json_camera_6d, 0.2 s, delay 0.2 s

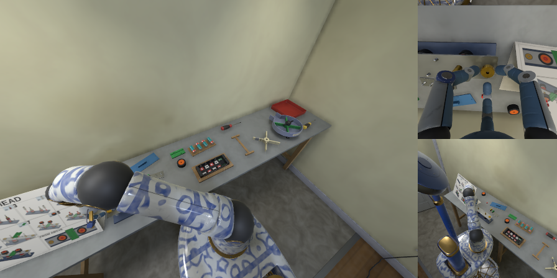R -472 324 649, 2 63 78, -100 0 3, 34, tips 0 -25 146, 22 13 147, -21 12 146. Base. Camera 803, 0 -67 -74
{"arm": {"position": [-0.472, 0.324, 0.649], "rotation": [-0.019, 0.780, -0.625, -1.000, -0.005, 0.025], "gripper": 0.034, "thumb": [0.000, -0.025, 0.146], "index": [0.022, 0.013, 0.147], "middle": [-0.021, 0.012, 0.146]}, "base": [0.000, 0.000, 0.000]}

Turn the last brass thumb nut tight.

{"arm": {"position": [-0.472, 0.324, 0.651], "rotation": [0.772, 0.486, -0.410, -0.635, 0.612, -0.471], "gripper": 0.034, "thumb": [0.000, -0.025, 0.146], "index": [0.022, 0.013, 0.146], "middle": [-0.022, 0.012, 0.147]}, "base": [0.000, 0.000, 0.000]}
